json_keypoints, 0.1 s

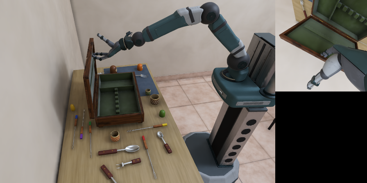R 852 -55 413, 94 -14 30, 31 12 -94, 96, tips 15 -12 123, 21 102 126, 4 107 125. Base. Camera 661 883 842, -3 -78 -63, -100 3 0
{"arm": {"points": [738.4, -37.7, 377.5, 833.6, -62.0, 467.5, 869.9, -47.8, 358.3], "thumb": [15.4, -12.5, 122.9], "index": [21.0, 101.7, 125.5], "middle": [4.1, 106.8, 125.4]}, "base": [0.0, 0.0, 0.000]}

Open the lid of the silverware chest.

{"arm": {"points": [760.4, -35.3, 384.7, 859.4, -59.8, 470.5, 890.9, -45.4, 359.8], "thumb": [15.4, -12.4, 123.0], "index": [21.2, 105.9, 123.7], "middle": [3.8, 106.3, 125.0]}}
